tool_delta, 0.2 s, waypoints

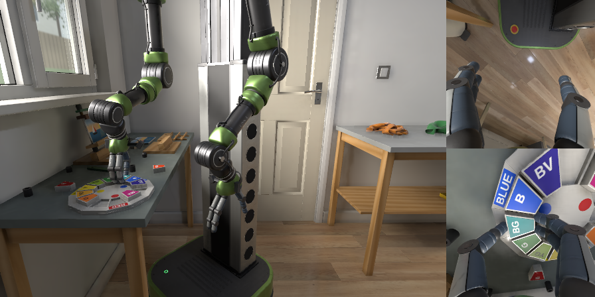R -351 316 794, 0 100 -7, 1 -7 -100, 42, tips 0 -29 145, 12 30 146, -12 30 146. L 18 423 705, 0 100 0, 74 0 68, 126, tips 0 75 145, 12 -74 147, -12 -74 147. Base. Camera 1089, 0 26 96, 100 1 0

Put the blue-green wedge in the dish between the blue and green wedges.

R500499501500500500486t500499500i500499500m500499500 L500500500500500500500 B500500500
